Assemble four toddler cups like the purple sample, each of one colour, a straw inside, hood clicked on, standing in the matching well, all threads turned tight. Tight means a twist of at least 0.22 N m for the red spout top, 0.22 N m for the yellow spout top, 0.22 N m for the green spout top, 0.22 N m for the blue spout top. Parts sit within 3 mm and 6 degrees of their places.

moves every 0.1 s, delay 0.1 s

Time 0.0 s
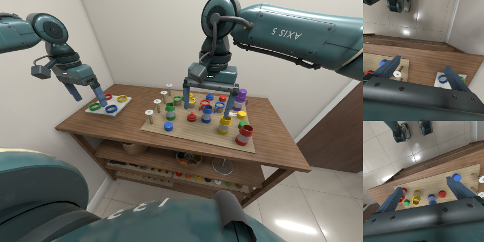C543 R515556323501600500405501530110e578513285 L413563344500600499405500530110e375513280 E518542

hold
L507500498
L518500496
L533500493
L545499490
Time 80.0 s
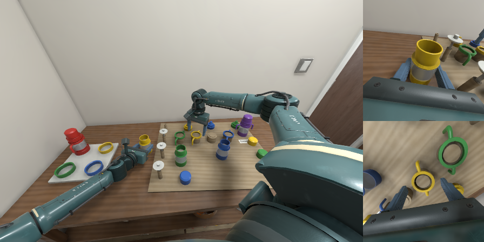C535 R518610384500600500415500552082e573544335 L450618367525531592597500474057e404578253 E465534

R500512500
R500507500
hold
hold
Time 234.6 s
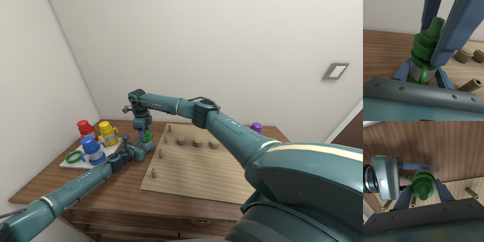C535 R449605371499600500518500598057e517551337 L451619373540532586591500458057e409576258 E465534

R501503499498556500500
R501503500498556500500
R500503499498555500500
R500503499499556500500
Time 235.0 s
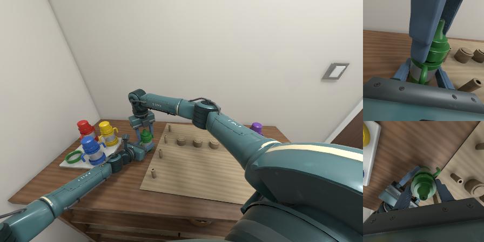C535 R449605371499600501584500554057e517551337 L451619373540532586591500458057e409576258 E465534

R500503499499556500500
R500503500499556500500
R500503500499556500500
R500503500499555500500
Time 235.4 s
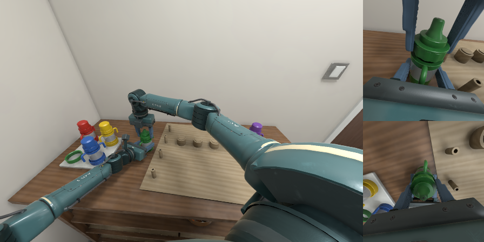C535 R449605371500600501597501474057e516552337 L451619373540531586591500458057e409576258 E465534

R501503500499555500500
R501503500499555500500
R501503499499556500500
R500503499500552500500
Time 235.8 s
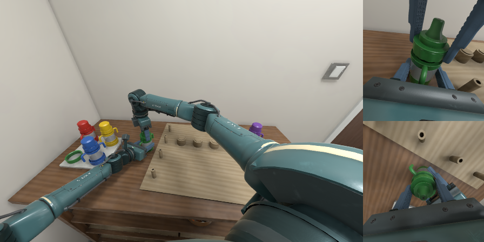C535 R449605371500600500548501412057e516553337 L451619373540531586591500458057e410576258 E465534

R500503500500533500500
hold
hold
hold
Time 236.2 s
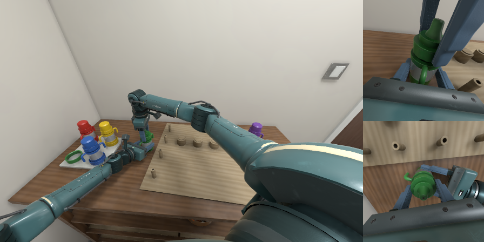C535 R449605371500600501500501400057e516554337 L451619373540531586591500458057e410576258 E465534

R501503500500501500512
R501502500
hold
R499499500500496500500
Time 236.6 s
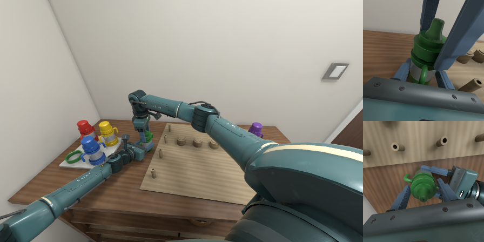C535 R450606371500600501499501400069e516554337 L451619373540531586591500458057e410576258 E465534

R499500499500477500500
R500501499500458500500
R500501500500449500500
R500500501501446500500
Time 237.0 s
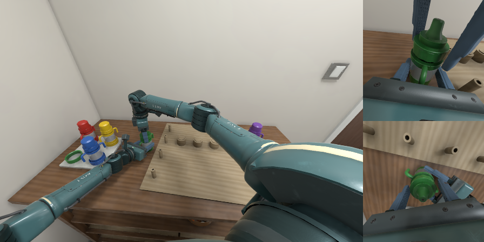C535 R449606371500600500540500408069e516554337 L451619373540531586591500458057e410576258 E465534

R500500500501446500500
R500500500500446500500
R500500500500446500500
R500500500501447500500
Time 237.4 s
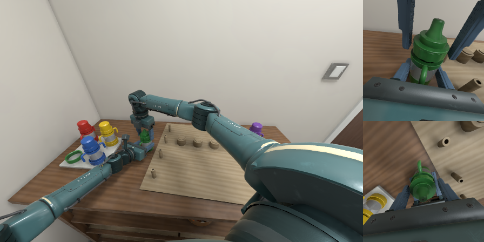C535 R449606371500600500594500466069e517553337 L451619373540531586591500458057e410576258 E465534

R500500500501447500500
R500500500500446499500
R500500500500446499500
R500500500501446500500
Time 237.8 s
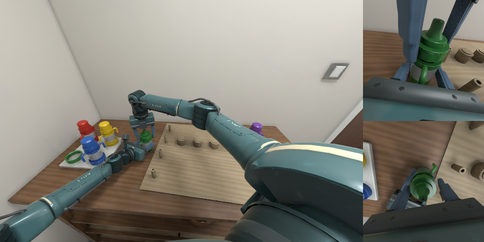C535 R449606371500600500590500544069e516552337 L451619373540531586591500458057e410576258 E465534

R500500500501446500500
R500499500500447500500
R500499500500447500500
R500500501500446500500
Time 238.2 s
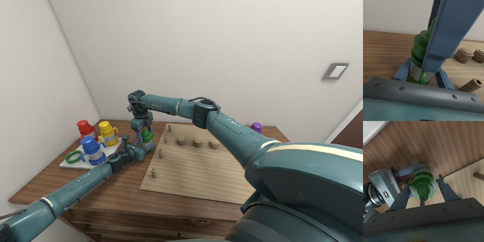C535 R449606371500600501531499595069e517551337 L451619373540531586591500458057e410576258 E465534

R500500500500446500500
R500500500500447500500
R500500500501447500500
R500500500501446500500
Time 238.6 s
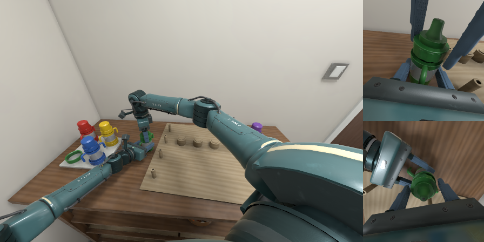C535 R449606371499600501453499588069e517550338 L451619373540531586591500458057e410576258 E465534

R500500500501446499500
R500500500500446499500
R500500500500446500500
R500500500500447500500
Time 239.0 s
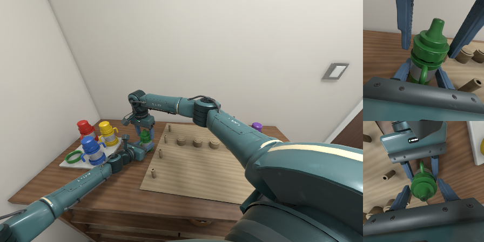C535 R449606371500600501403500526069e517549338 L451619373540531586591500458057e410576258 E465534

R500500500500447500500
R499500500500450500500
R500500500501469500500
R500500500501488500500
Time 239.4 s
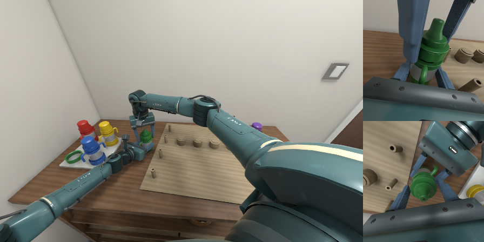C535 R449606371499600500411499455069e517549338 L451619373540531586591500458057e410576258 E465534

hold
hold
R500500500500501500460
R500500500500501500460
R500500500500500500460
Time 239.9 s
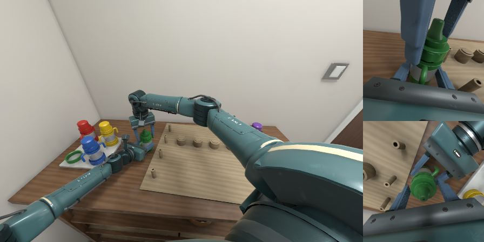C535 R449606371499600501413500451069e517549338 L451619373540531586591500458057e410576258 E465534

R500500500500500500460
R500500500500500500490
R501500500500500500490
R501500500500504500490
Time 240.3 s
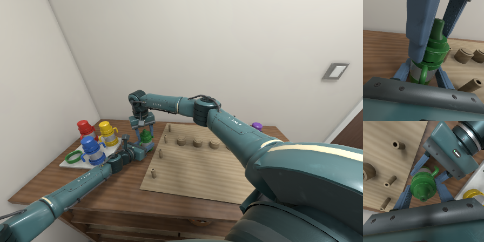C535 R449606371499600501413500451056e517549338 L451619373540531586591500458057e410576258 E465534

R500500500499523500500
R500500500499542500500
R500500500499551500500
R500500499499554500500
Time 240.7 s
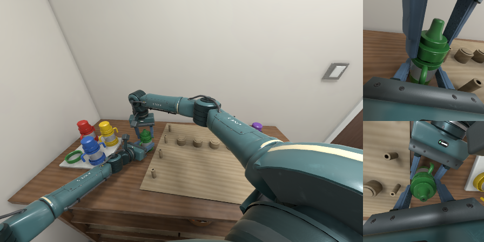C535 R449606371499600501400499491056e517549338 L451619373540531586591500458057e410576258 E465534

R500500499499555500500
R500500499499554501500
R500500500499554501500
R500500500499554501500
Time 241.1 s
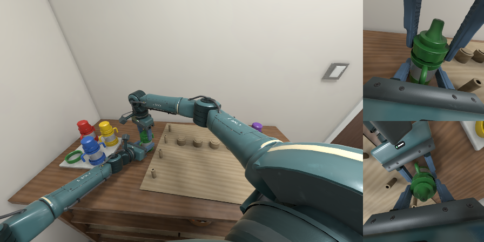C535 R449606371499600501425499566056e517549338 L451619373540531586591500458057e409576258 E465534

R500500500499553501500
R500500500499554501500
R500500500499554501500
R500500500499554501500
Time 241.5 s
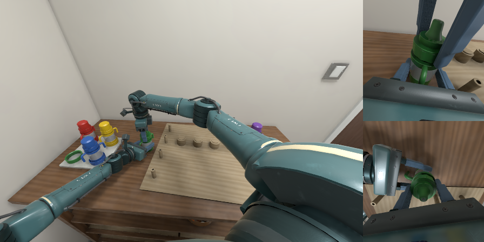C535 R449606371499600501497499600056e517550338 L451619373540531586591501458057e409576258 E465534

R500500500499554501500
R500500500499554501500
R500501500500554501500
R500501500500554501500
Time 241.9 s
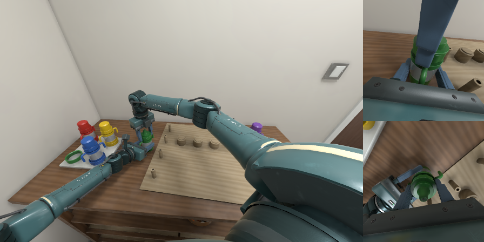C535 R449606371499600501570500571056e517551338 L451619373540531586591501458057e409576258 E465534

R500501500500554501500
R500501500500554501500
R500501500500554501500
R500501500500554501500
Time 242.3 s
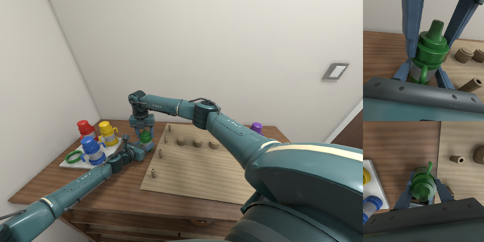C535 R449606371499600501600501499056e517551337 L451619373540531586591501458057e410576258 E465534

R500501500500554501500
R500501500499554501500
R500501500499554500500
R500501500500551500500e498505499
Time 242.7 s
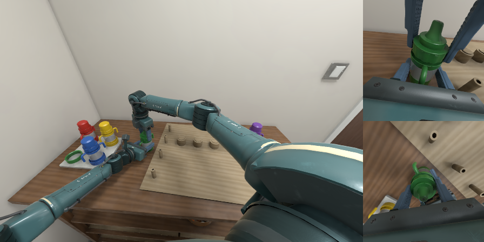C535 R449606371499600501568501427056e517553337 L451619373540531586591501458057e410577258 E465534

R500501500500537500500
R500500500500520500500
R501500500500508500500
hold
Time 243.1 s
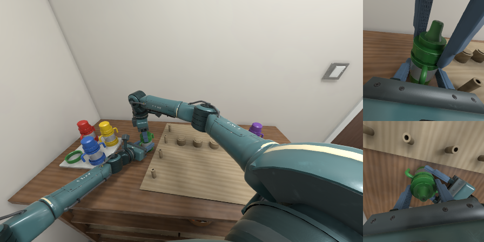C535 R449606371500600501529501404056e516554337 L451619373541531586590500457057e410577258 E465534

hold
R500500501500502500516
R500499501
hold
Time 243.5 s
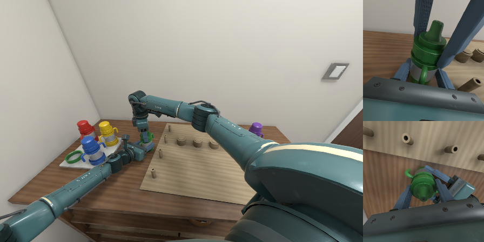C535 R449606371500600501528501404062e517554337 L451619373540531586591500458057e410576258 E465534

R500498499
R500491499
R502481499
R509468498499500500500
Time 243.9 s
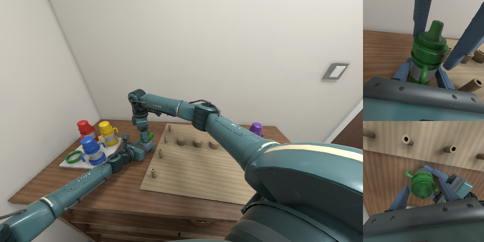C535 R450604371500600501527501404072e517553337 L451619373540531586591500458057e410576258 E465534

R517459496
R529462493
R540472490500499500500
R548484489
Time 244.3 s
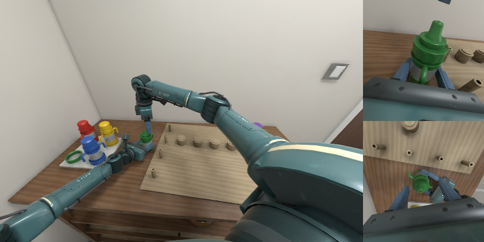C535 R459588369499600501527501404072e525548340 L451619373540531586591500458057e410576258 E465534

R551493488
R551501488
R551506488
R551509487
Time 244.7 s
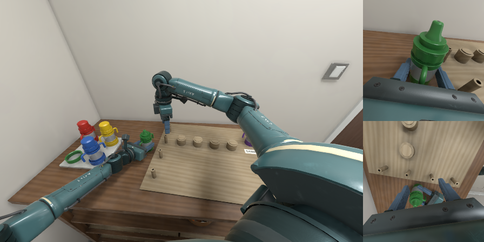C535 R481585363499600501528501404072e548548341 L451619373540531586591500458057e410576258 E465534

R552510487
R551511488500499500500
R551511488
R551510488
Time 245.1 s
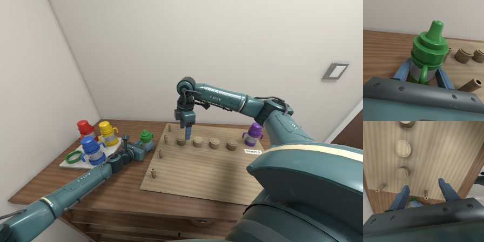C535 R503590358499600501528501404072e571549335 L451619373540531586591500458057e410576258 E465534

R551510488
R551510488
R551510488499499499500
R551510487
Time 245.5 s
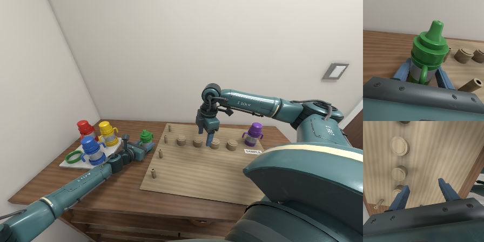C535 R525594352499600501529501404072e591546322 L451619373540531586591500458057e410576258 E465534

R551510488
R551510488
R550511488
R550511488501499500500
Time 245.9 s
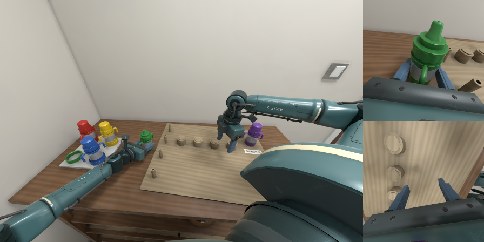C535 R548599347500600500529500404072e606537305 L451619373540531586591500458057e410576258 E465534

R551511488e516481457
R551512488e511486462
R550512488500500499500e508487465
R550513488e505488469
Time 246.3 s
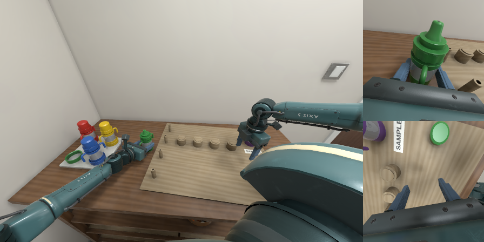C535 R569604341499600501530501405072e614529286 L451620373540531586591500458057e410576258 E465534

R550514488e504489470
R546515489e502493477
R540516490499499500500e502496482
R528514493
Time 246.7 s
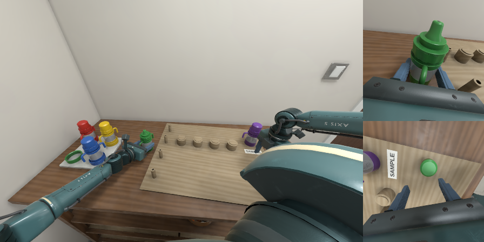C535 R590610336499600501530501405072e615524274 L451619373540531586591500458057e410576258 E465534

R516511496500500499500
R507506498
hold
hold
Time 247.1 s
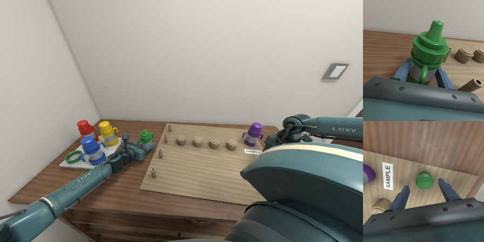C535 R596614334500600500531500405072e616524271 L451619373540531586591500458057e410576258 E465534

hold
R498506499
R498512498
R498517498
R499519500
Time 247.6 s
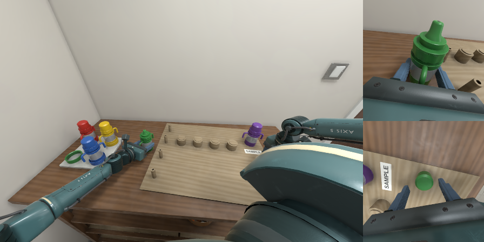C535 R596617334500600500531500405072e615524272 L451619373540531586591500458057e410576258 E465534

R500517500
R501511500
R500505500
hold
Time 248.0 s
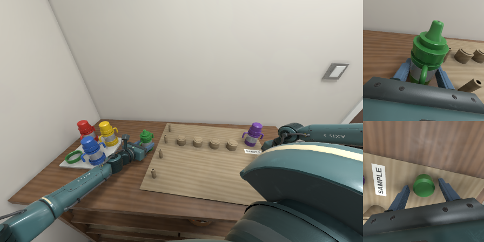C535 R596623334500600500530500405072e615525276 L451619373540531586591500458057e410576258 E465534

hold
hold
R500500500500500500472
hold
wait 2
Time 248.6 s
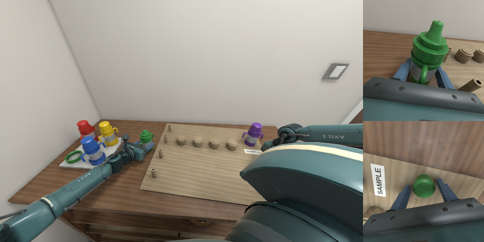C535 R596624334500600500531500405062e615526276 L451619373540531586591500458057e410576258 E465534

hold
hold
R498496500
R495488501500500500495
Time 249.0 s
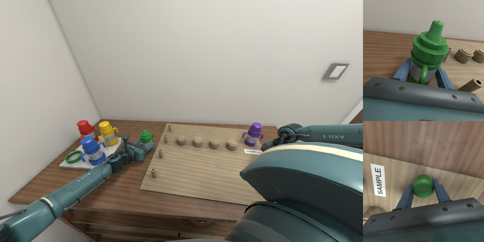C535 R596624334500600500531500405048e615526276 L451619373540531586591500458057e410576258 E465534

R484482504e500501499
R468478508e500504505
R457478511
R453480512
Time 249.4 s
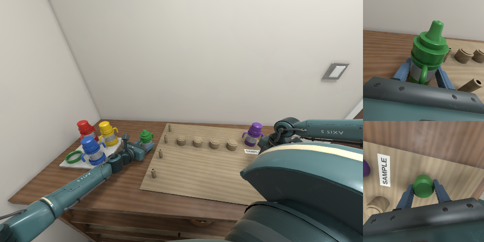C535 R588617336500600500530500405048e615526276 L451619373540531586591500458057e410576258 E465534

R452482512
R451483512499499501500
R451483512
R451484512
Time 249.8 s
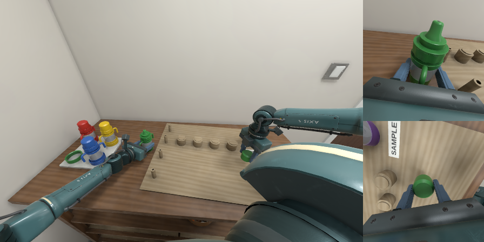C535 R568608341500600500531500405048e613529287 L451619373540531586591500458057e410576258 E465534

R451485512
R451485512
R451485512
R451485512
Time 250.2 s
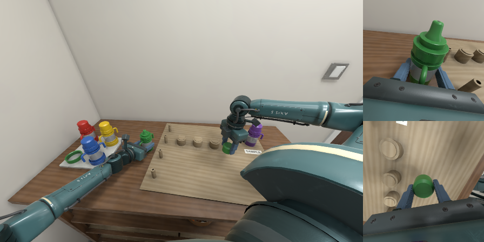C535 R546601346500600500531500405048e607537304 L451619373540531586591500458057e410576258 E465534

R450486512
R450486512
R451486512e461511535
R451486513
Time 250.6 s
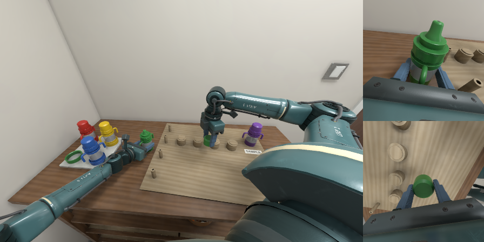C535 R525595352500600500531499405048e593546321 L451619373540531586591500458057e410576258 E465534

R451487513
R450488512
R450488512
R450489512
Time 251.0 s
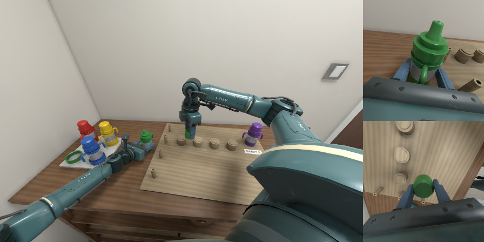C535 R503589357500600500532499405048e573549334 L451619373540531586591500458057e410576258 E465534

R450491512500499500500
R450492512
R450493512
R450495512
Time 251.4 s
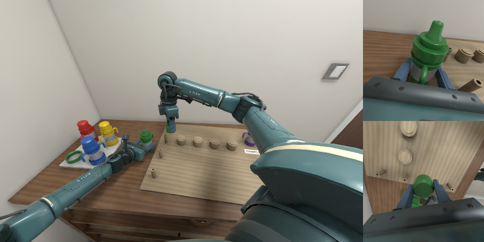C535 R481585363501600499532499405048e550548341 L451619373540531586591500458057e410576258 E465534

R450499513
R450505513
R455514511
R466524509
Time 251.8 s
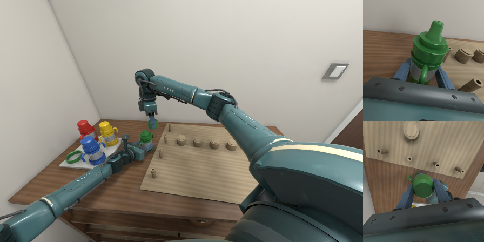C535 R460584368501600499532499405048e527545340 L451619373540531586591500458057e410576258 E465534

R479527506
R491524504
R498515502
R501506501
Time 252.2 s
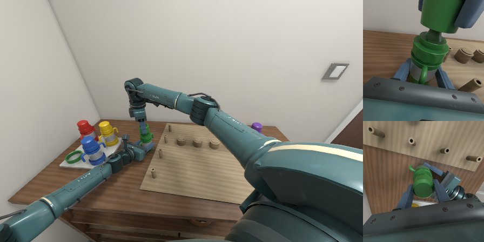C535 R449594371501600500532500405048e515548337 L451619373540531586591500458057e410576258 E465534

hold
hold
hold
R500501500
R500503500
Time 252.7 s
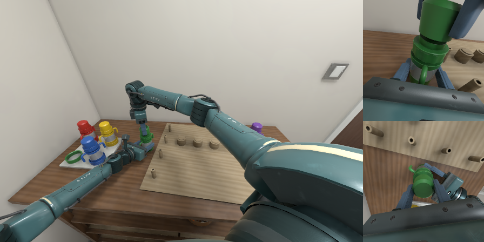C535 R449596371500600500532500405049e515549337 L451619373540531586591500458057e410576258 E465534

R500504500
R500504500
R500504500
R500504500
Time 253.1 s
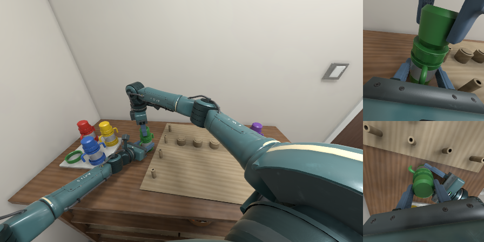C535 R449597371500600500532500405049e515549337 L451619373540531586591500458057e410576258 E465534

R500504500
R500504500
R500503500
R500502500
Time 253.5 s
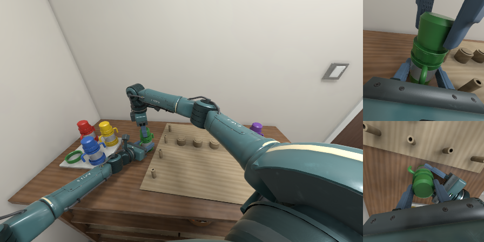C535 R449599371500600500532500405049e516550337 L451619373540531586591500458057e410576258 E465534

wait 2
R500502500500500500490
hold
R500504500
R500506500
R501508500
R501511500
R501513500
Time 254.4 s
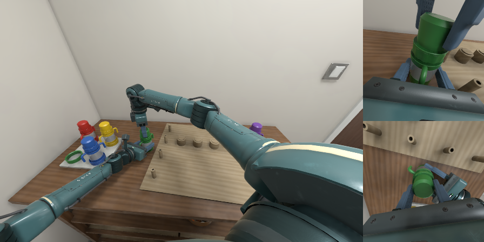C535 R449599371500600501532501405049e516551337 L451620373540531586591499458057e410576258 E465534

R501515500
R501517500
R501518500499500499500
R501517500
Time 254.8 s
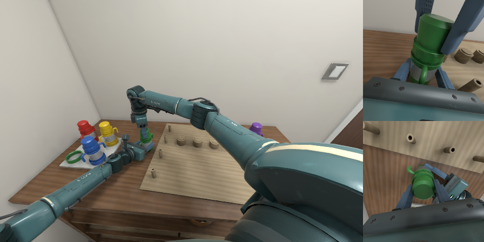C535 R449601371500600500533500405049e515551337 L451620373540531586591499458057e410576258 E465534

R501517500
R502519500
R502521500
R501501501 L500501501500500500500
hold
